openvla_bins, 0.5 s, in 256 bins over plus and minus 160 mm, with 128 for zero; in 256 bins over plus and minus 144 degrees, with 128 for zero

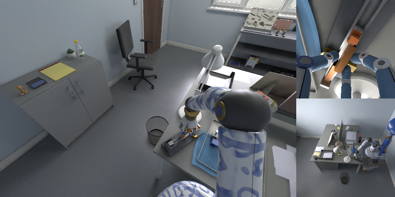R 245 199 777, 13 69 71, -48 -59 65, 22, tips 0 -22 147, 13 11 146, -15 10 146. Base. Head 31 46. Camera 764, 0 -70 -72

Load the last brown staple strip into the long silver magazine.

128 118 117 128 128 128 46 128 129 128 131 128 128 126 128 129 128 128 128 128 128
